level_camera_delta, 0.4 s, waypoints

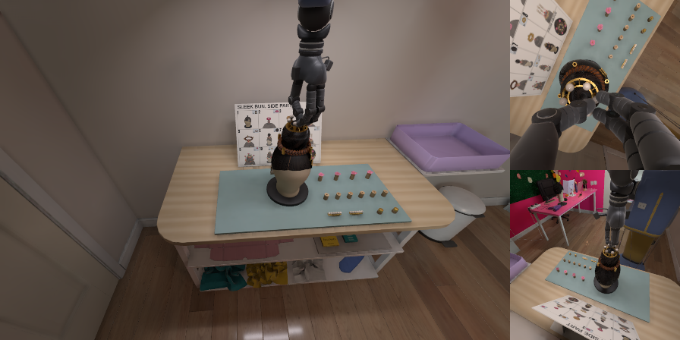R 147 295 575, 3 100 -5, 48 -5 -88, 0, tips 0 -11 176, 15 10 178, -15 7 177. Base. Camera 658, 0 66 75, 100 0 0

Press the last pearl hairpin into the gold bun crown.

R500491500501500501501t500502499i500495498m500500500 B500500500
